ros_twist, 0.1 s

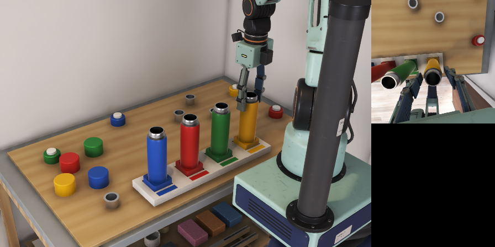R 386 -166 186, 0 0 -100, 17 -99 0, 68. Base. Camera -491 762 864, 67 -53 -52, -61 -79 1

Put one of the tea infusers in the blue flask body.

twist: {linear: {x: 0.001, y: -0.004, z: 0.057}, angular: {x: 0.00, y: 0.00, z: 0.00}}
gripper: {position: 0.068}
cmd_vel: {linear: {x: 0.000, y: 0.000}, angular: {z: 0.00}}
